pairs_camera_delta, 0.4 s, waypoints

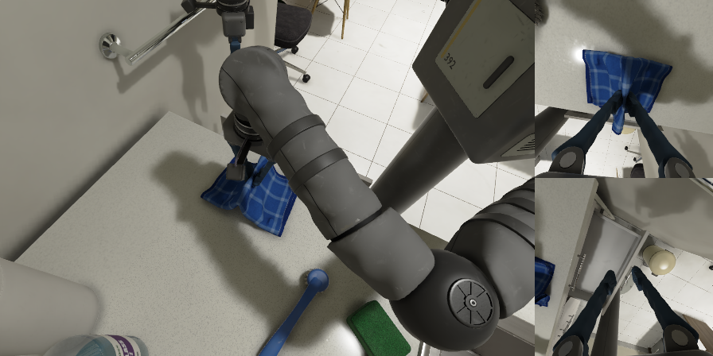R -82 -283 708, -5 51 86, -13 -86 50, 32. L -29 -4 578, -5 51 86, -90 -39 18, 3. Camera 1471, 5 -51 -86

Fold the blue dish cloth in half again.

R: position x=+0 y=+0 z=+0 | L: position x=+22 y=-46 z=-58 rotation rx=-0.9 ry=+9.0 rz=+15.2 grip=+2
